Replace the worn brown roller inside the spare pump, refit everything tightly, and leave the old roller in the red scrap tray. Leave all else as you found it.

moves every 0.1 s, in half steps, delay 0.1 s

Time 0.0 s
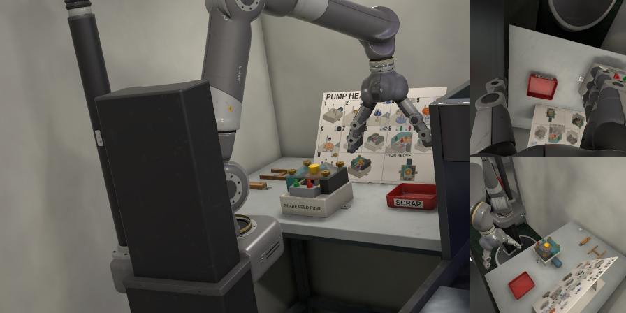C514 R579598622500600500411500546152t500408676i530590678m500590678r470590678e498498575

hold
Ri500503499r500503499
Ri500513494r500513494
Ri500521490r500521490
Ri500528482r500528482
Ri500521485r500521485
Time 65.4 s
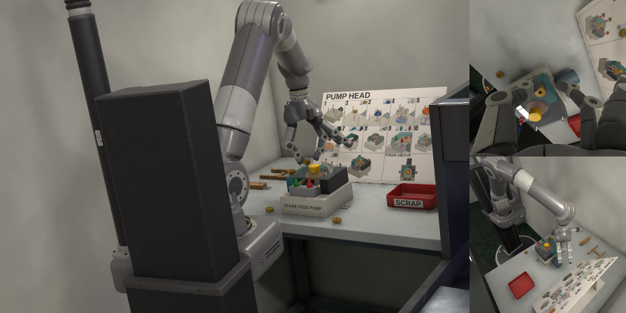C514 R533619694500600500594500533032t500470676i530625657m500526677r470625657e509512605

R490500483
R489498495t500501500
Rt500502500m500501501
R500500500
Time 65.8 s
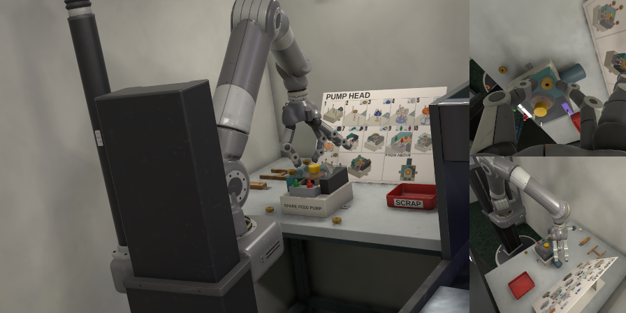C514 R531618691500600500594500533034t500468676i530625657m500526677r470625657e508511603

hold
Rt500505500m500496500
Rt500506500m500494500
Rt500506500
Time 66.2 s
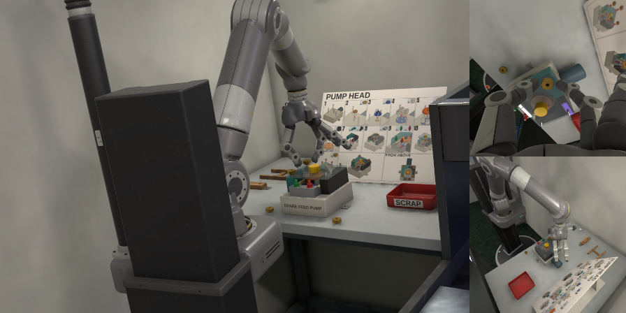C514 R531618691500600500594500533028t500473676i530625657m500524678r470625657e508511603

Rt500506500m500494500
Rt500506500m500494500
Rt500503499m500496499
Rt500506497i500496503m500490496r500496503
Rt500510496i500493506m500483493r500493506
Rt500512495i500493506m500482492r500493506
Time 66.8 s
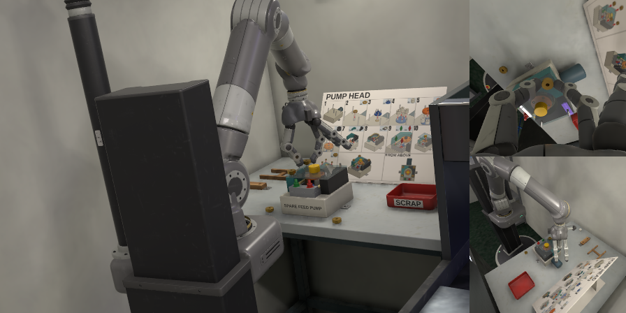C514 R531618691500600500594500533020t500476676i530623658m500520678r470623658e508511603

Rt500513496i500492506m500482493r500492506
Ri500492506r500492506
Rt500512496i500492506r500492506
Ri500492505r500492505
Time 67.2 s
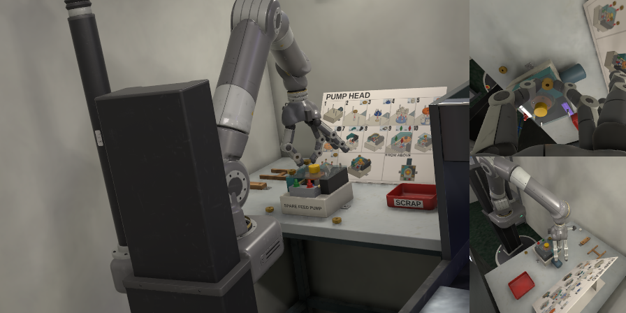C514 R531619691500600500594500533019t500477676i530614666m500520678r470614666e508511603

Ri500507495r500507495
Ri500507495r500507495
Ri500507495r500507495
Ri500505496r500505496
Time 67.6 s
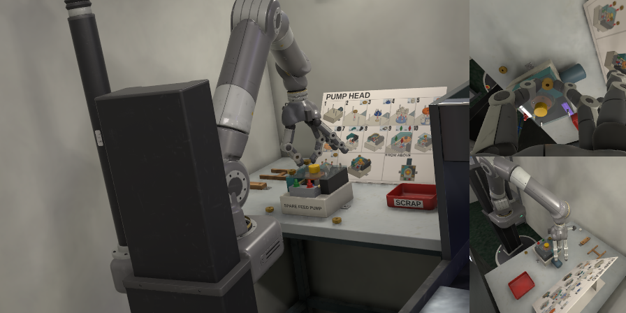C514 R531619691500600500594500533019t500477676i530617664m500520678r470617664e508511603

Ri500505496r500505496
Ri500506495r500506495
hold
hold
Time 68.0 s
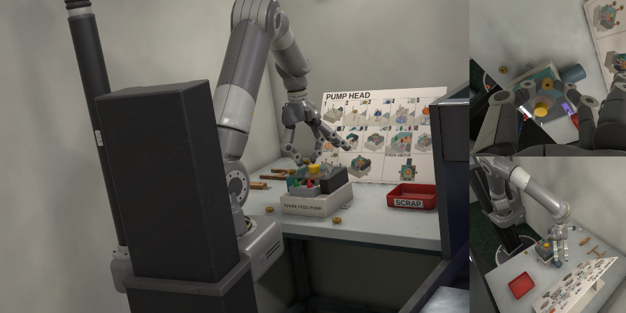C514 R531619691500600500594500533019t500477676i530623659m500520678r470623659e508511603

hold
hold
R500498500500456500500
R500498500500412500500
R500498500500398500500e527508490
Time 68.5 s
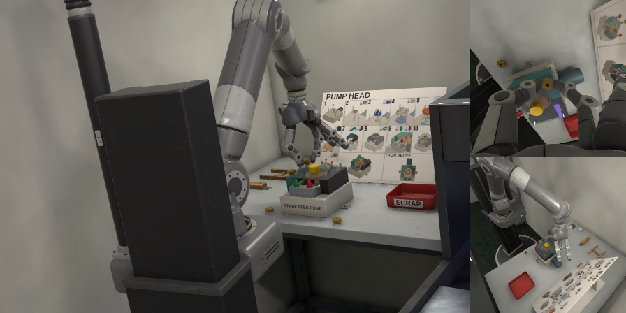C514 R531619691500600500578500562019t500477676i530623658m500520678r470623658e509511602

R500498500500398500500
R500498500500398500500
R500498500500398500500
R500498500500398502500
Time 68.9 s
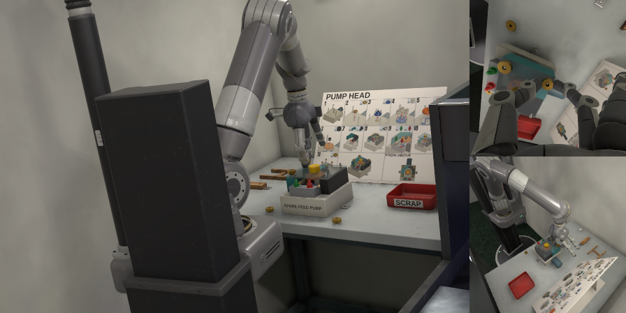C514 R531618691500600500510500600019t500477676i530623658m500520678r470623658e515513600

R502498500500398502500
R502498500500398500500e527512492
R500498500500398500500
R500498500500400500500e531516489
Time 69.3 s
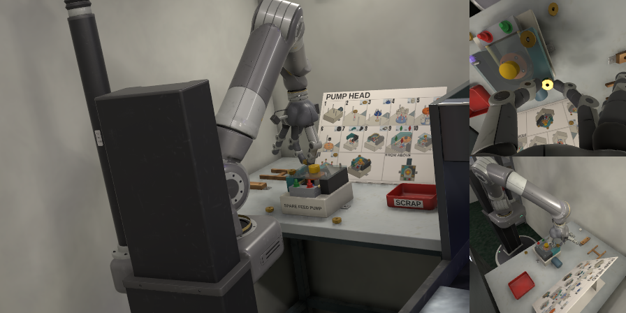C514 R531618691499600500435500576019t500477676i530623658m500520678r470623658e520516599

R500498500500402500500
R502498500500402500500
R502498500500402500500e524514493
R500496498500412500500
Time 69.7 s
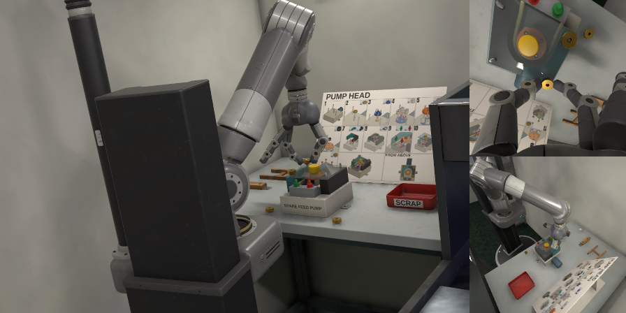C514 R531618691500600500401500510019t500477676i530623658m500520678r470623658e526519597

R500486500500450500500
R500476500500486500500
R500482500
hold
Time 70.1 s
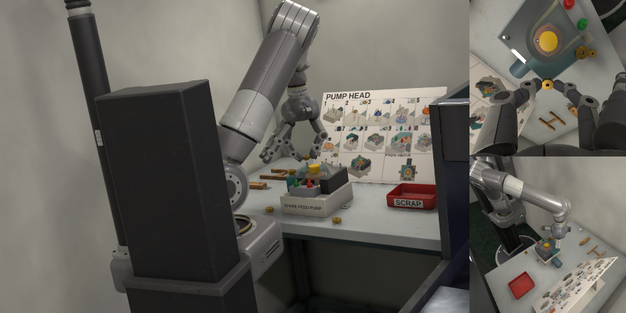C514 R531615691500600500401500487019t500477676i530623658m500520678r470623658e527519596

hold
hold
hold
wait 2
R510478492500526500500
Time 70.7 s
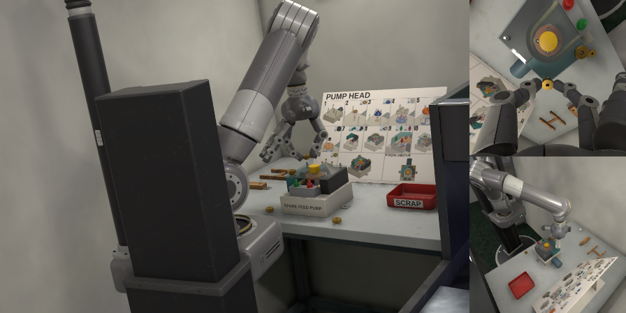C514 R531615691500600500401500488019t500477676i530623658m500520678r470623658e527519596

R525462481500554498500
R550470463500578498500
R574490448500596500500e495482462
R587506438500604502500
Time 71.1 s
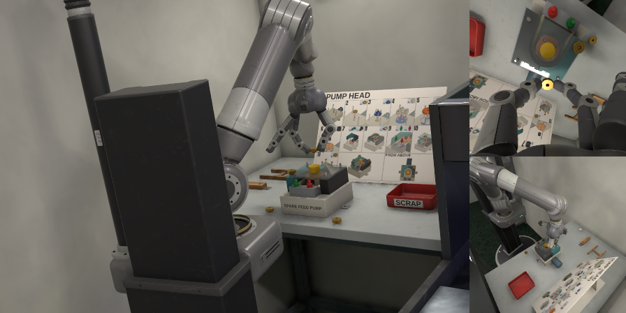C514 R542609683500600500410500544019t500477676i530623658m500520678r470623658e524514590

R587518437500606502500
R582534439500606500500
R578548442500606500500
R570564449500600500500e518510494
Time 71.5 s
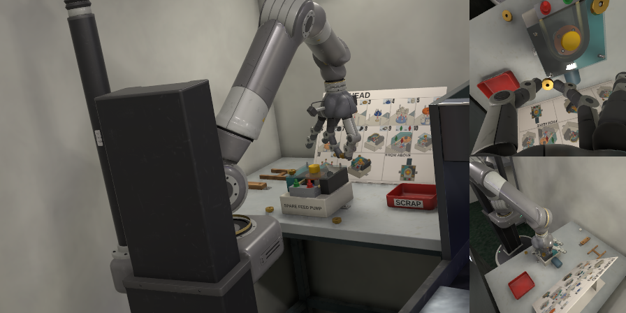C514 R561616670499600500472499596019t500477676i530623658m500520678r470623658e524512585

R555578460499586498500e524518502
R538584472499552498500
R523582483
R510572492
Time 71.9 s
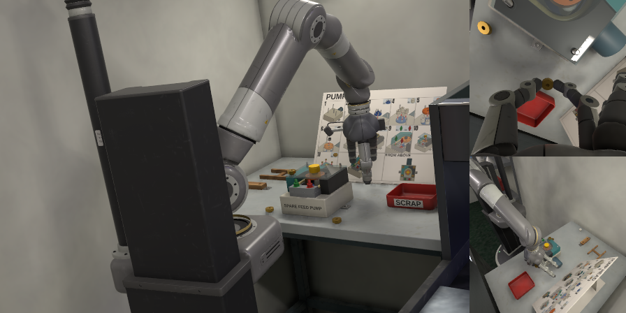C514 R570634663500600500515500599019t500477676i530623658m500520678r470623658e531518586

R504558499
R500544500
R498532500
R500516500
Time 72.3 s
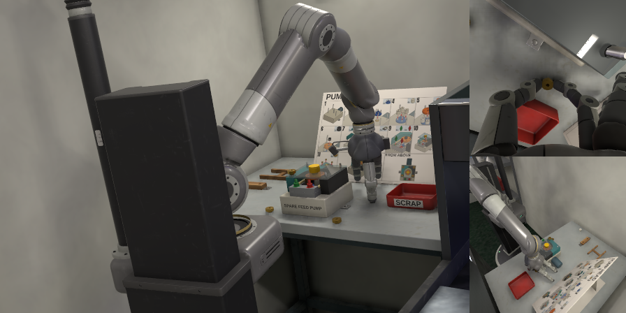C514 R571645663500600500514500599019t500477676i530623658m500520678r470623658e534522589

Ri500503497r500503497
Rt500508497
hold
hold
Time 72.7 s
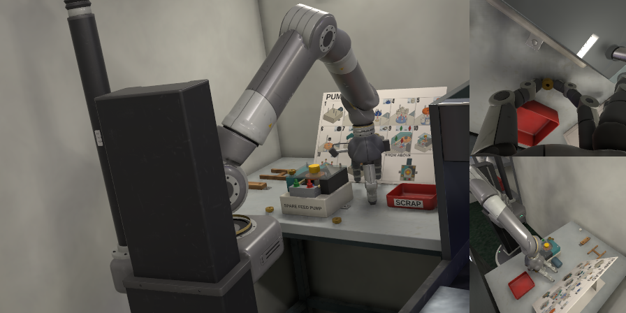C514 R571645663500600500514500599019t500477675i530626655m500520678r470626655e534522589

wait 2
Rt500505499m500491497
Rt500501500m500499500
Rt500498500m500501500
Rt500497500m500503500
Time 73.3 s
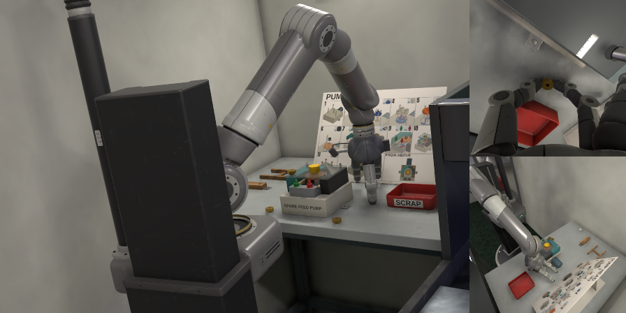C514 R571645663500600500514500599021t500477676i530626655m500521678r470626655e534522589

Rt500495500m500504500
Rt500494500m500506500
Rt500493501i500499501m500507501r500499501
Rt500493501m500507501
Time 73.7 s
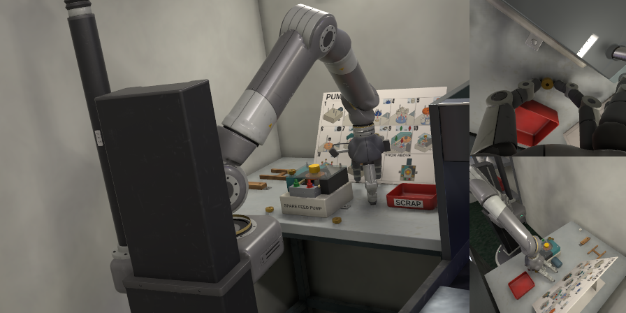C514 R571645663500600500514500599027t500473675i530626655m500524677r470626655e534522589

Rt500493501m500506501
Rt500494501i500499501r500499501
Rt500494501m500505501
Rt500500501i500499501m500499500r500499501
R498492500500506500500t500506499i500495504m500490498r500495504
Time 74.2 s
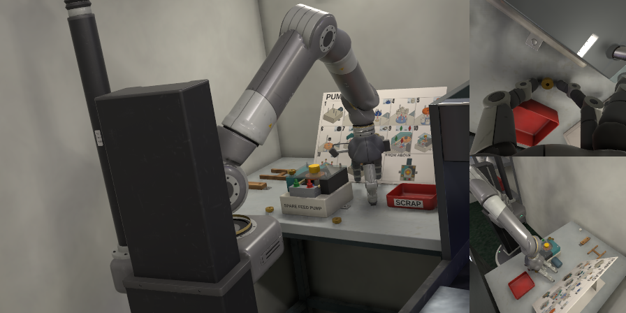C514 R571645663500600500514500599035t500469675i530625657m500527678r470625657e534522589

R498468500500514500500t500511497i500493506m500483495r500493506
R496440501500540500500t500513496i500493506m500481493r500493506
R489422502500576500500t500498501i500503497m500507502r500503497e459464492
R478420505500598502500
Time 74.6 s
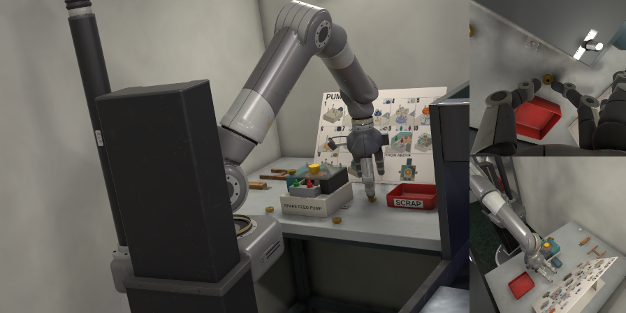C514 R570636663501600500537500593009t500479673i530619662m500511673r470619662e528516587

R468424507500604502500i500506495r500506495
R455432510500604500500
R445444514500600500500
R439456514500594502500
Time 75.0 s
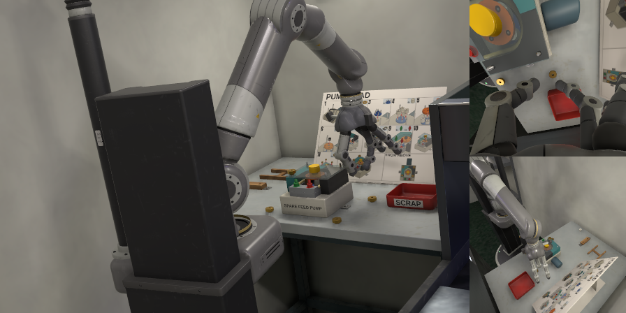C514 R562620664500600500593499538031t500472676i530625656m500526678r470625656e514507588

R437468514500590502500
R435476513500588500500
R435484515500586500500e463486501
R435488515500584502500
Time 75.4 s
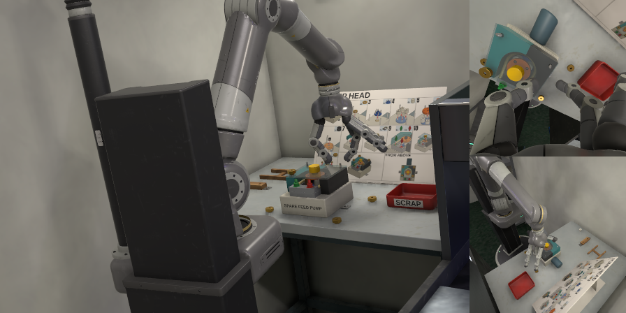C514 R548613668501600501595500469032t500471676i530625657m500526678r470625657e503503588

R435492513500584502500
R435496515498582500500
R435498515498580500500
R437500514500580500500
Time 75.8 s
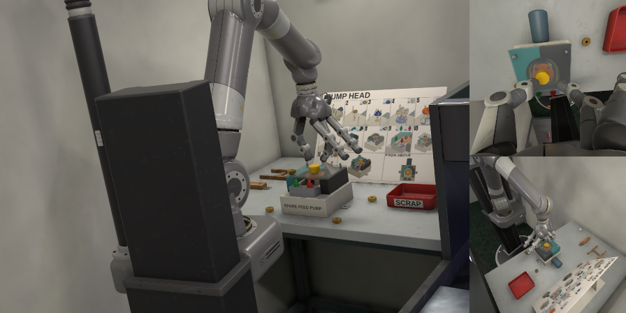C514 R533611671501600500557500418032t500471676i530625657m500526678r470625657e495501589

R437502514500582500500
R443508513500576502500
R461524509500562502500
R478534505500542500500
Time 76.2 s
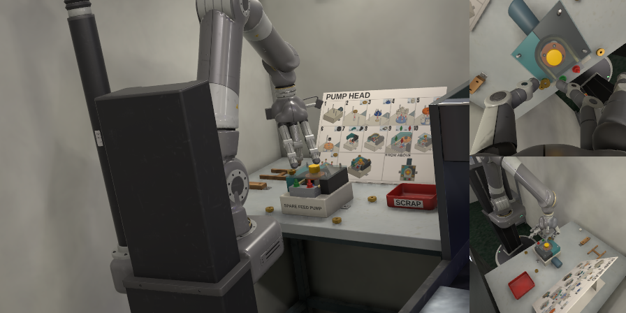C514 R520613673500600500501500400032t500471676i530625657m500526678r470625657e490500591

R491532502
R498522500502504500500
R500510500502500500500
hold
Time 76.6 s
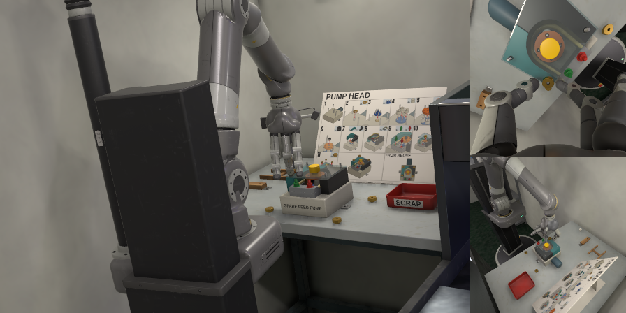C514 R518619674500600500487500401032t500471676i530625657m500526678r470625657e491501593

R500500500
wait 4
Ri500501499m500496500r500501499
Rt500507501m500492498
Rt500510498m500492497
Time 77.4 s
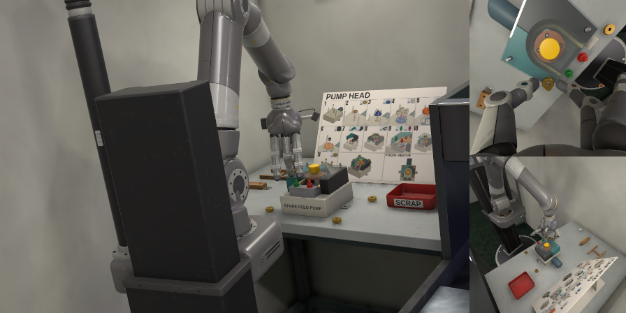C514 R518619674500600500488500401030t500471676i530625656m500525678r470625656e491501592

Rt500511498i500501499m500492497r500501499
Rt500512497m500492497
Rt500511497m500492497
hold
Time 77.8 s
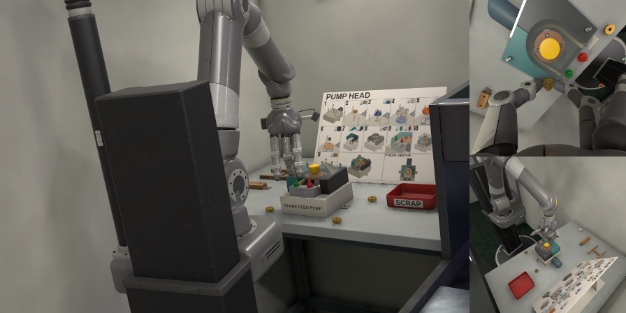C514 R518619674500600501488501401018t500479675i530626655m500521676r470626655e491501592

Rm500491497
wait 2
R500500498500458500500e511500496
R500500498500414500500
R500500498500402500500
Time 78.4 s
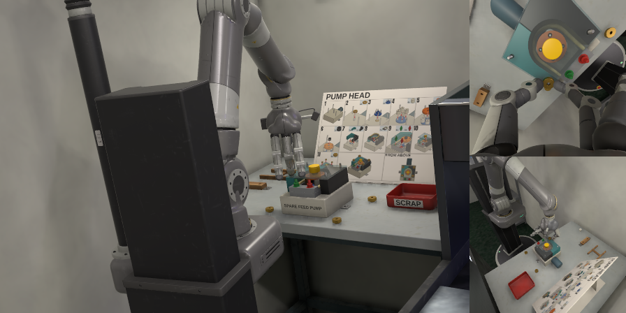C514 R518619674500600500510500401018t500480675i530626655m500521676r470626655e493501592

R500500498500400500500
R502500499500402500500
R502500499500402500500
R502500499500402500500e520504494
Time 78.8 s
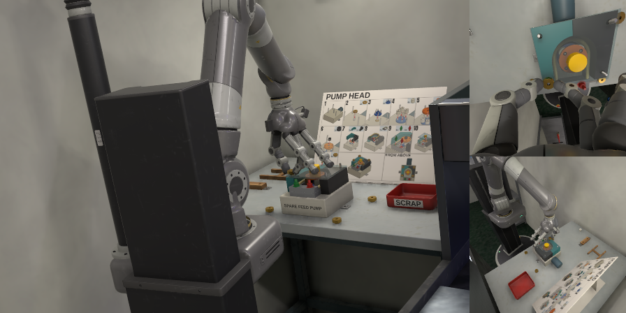C514 R518619674500600500577500436018t500480675i530626655m500521676r470626655e495501591

R502500500500402500500
R502500500500402500500
R502500500500402500500
R502500500500402500500
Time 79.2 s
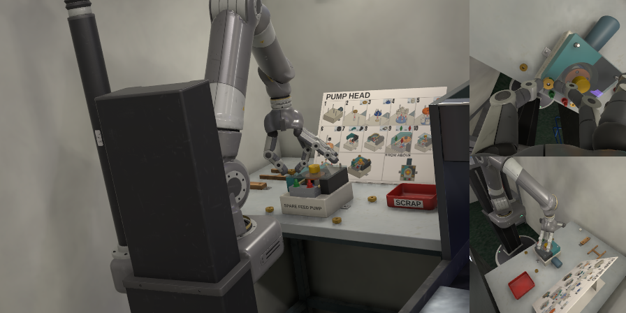C514 R518619674500600500600500507018t500480675i530626655m500521676r470626655e498502590

R503500503500402500500
R501500502500400500500e522506493
R501500502502398500500
R501500502501398502500
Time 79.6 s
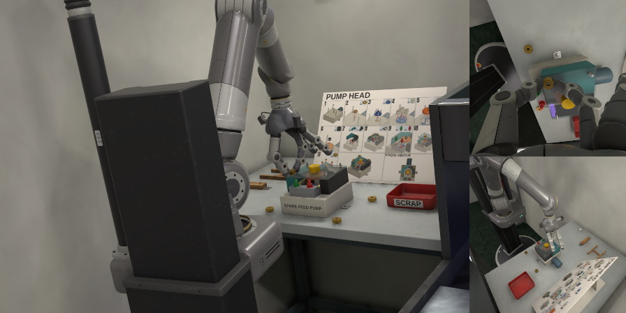C514 R518619673500600500566500575018t500480675i530626655m500521676r470626655e503503588

R501500502500396500500
R501500502500416500500
R500500502500460500500
hold
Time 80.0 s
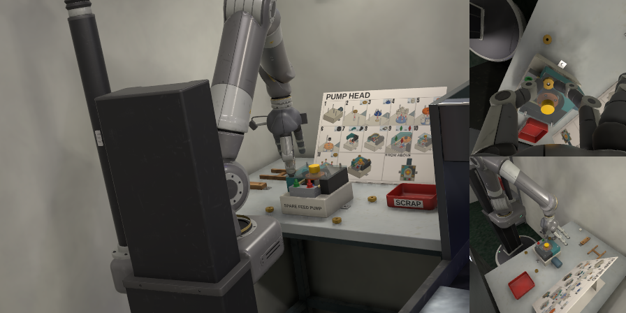C514 R518619673500600500505500600018t500480675i530626655m500521676r470626655e506504587

R499500504500500500500
hold
hold
R499498512t500505498m500495498
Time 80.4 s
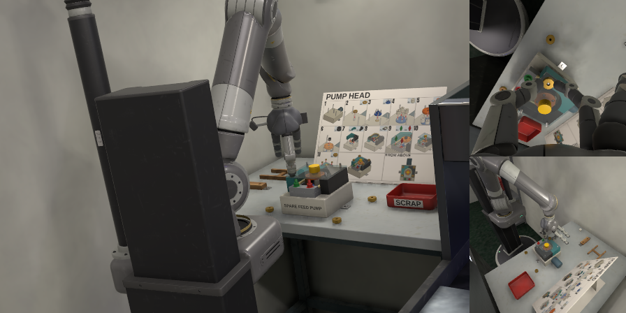C514 R518619673500600499503501600018t500480675i530626655m500521676r470626655e506504588

R503498521t500501500m500499500
R515498524t500500499m500502500
R527500523t500501499m500506501
R528502529t500502499m500507501
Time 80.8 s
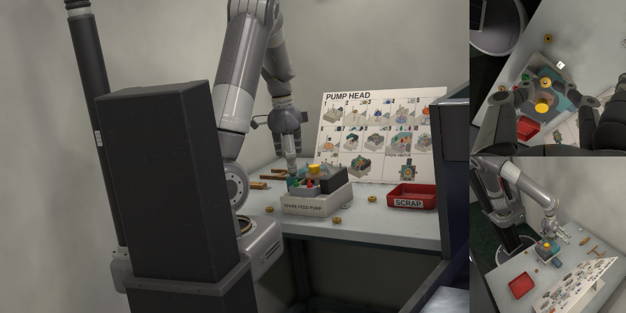C514 R520618676500600499503501600025t500472677i530626655m500520676r470626655e508505590

R520502536t500503498m500503500e526520521
R501500539t500504498m500500501e521518525
R485500538m500499500
R471500528m500499500
